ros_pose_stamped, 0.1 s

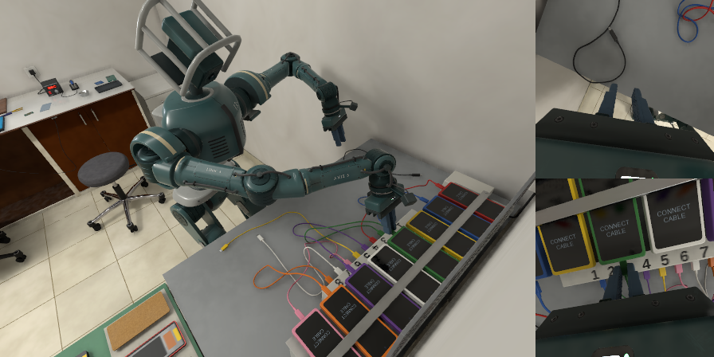R 653 3 122, 33 -13 -94, -36 -93 0, 11. L 380 357 121, 34 -4 -94, -12 -99 0, 27. Base. Camera 660 -546 766, -45 60 -66, 85 52 -10
right_pose: {position: {x: 0.6532, y: 0.0035, z: 0.1218}, orientation: {x: 0.968, y: -0.178, z: 0.176, w: 0.033}}
right_gripper: {position: 0.0112}
left_pose: {position: {x: 0.3801, y: 0.3571, z: 0.1211}, orientation: {x: 0.983, y: -0.060, z: 0.175, w: 0.009}}
left_gripper: {position: 0.0268}
base: {forward: 0.0000, left: 0.0000, turn_left: 0.000}

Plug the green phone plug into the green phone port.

right_pose: {position: {x: 0.6542, y: 0.0036, z: 0.1219}, orientation: {x: 0.968, y: -0.178, z: 0.176, w: 0.033}}
right_gripper: {position: 0.0242}
left_pose: {position: {x: 0.3803, y: 0.3571, z: 0.1209}, orientation: {x: 0.983, y: -0.060, z: 0.175, w: 0.009}}
base: {forward: 0.0001, left: 0.0000, turn_left: 0.000}
